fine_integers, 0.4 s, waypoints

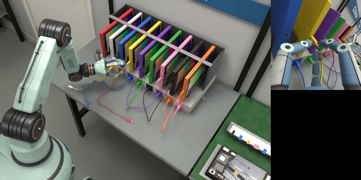R 557 9 157, 76 -65 1, -65 -76 0, 24, tips 0 -18 147, 16 10 146, -20 12 146. Base. Camera -179 -655 1205, 48 38 -79, 61 -79 -1
55672,877,15715,18040,-6689,18200,2389,0,-1832,14656,1619,965,14643,-1951,1154,14624,0,0,0

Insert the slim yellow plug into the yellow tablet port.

54097,3643,17469,18038,-6688,18197,2220,0,-1801,14664,1679,1036,14597,-1675,927,14622,-5,0,0
